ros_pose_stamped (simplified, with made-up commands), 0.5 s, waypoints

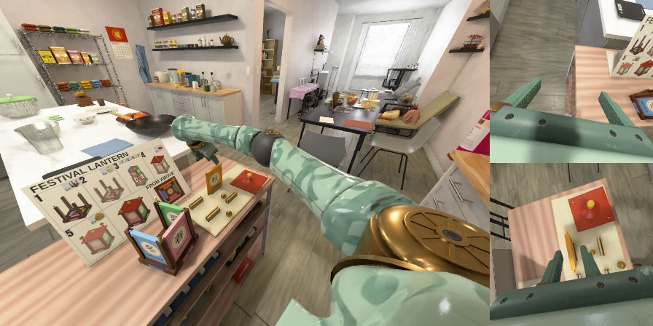R 660 -387 201, 13 -49 -86, -99 -16 -6, 34. L 466 372 293, 67 0 -74, 0 -100 1, 110. Base. Head -45 33. Camera 138 -63 572, 59 -59 -54, -71 -71 0
right_pose: {position: {x: 0.6600, y: -0.3867, z: 0.2007}, orientation: {x: 0.731, y: -0.630, z: 0.216, w: 0.148}}
right_gripper: {position: 0.0340}
left_pose: {position: {x: 0.4656, y: 0.3717, z: 0.2931}, orientation: {x: 0.933, y: 0.003, z: 0.359, w: 0.004}}
left_gripper: {position: 0.1100}
base: {forward: 0.0000, left: 0.0000, turn_left: 0.000}
head: {pan: -0.783, tilt: 0.574}

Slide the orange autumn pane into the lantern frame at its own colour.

right_pose: {position: {x: 0.6721, y: -0.3909, z: 0.1447}, orientation: {x: 0.730, y: -0.631, z: 0.219, w: 0.146}}
right_gripper: {position: 0.0280}
left_pose: {position: {x: 0.4657, y: 0.3717, z: 0.2929}, orientation: {x: 0.933, y: 0.003, z: 0.359, w: 0.004}}
base: {forward: -0.0001, left: 0.0000, turn_left: 0.000}
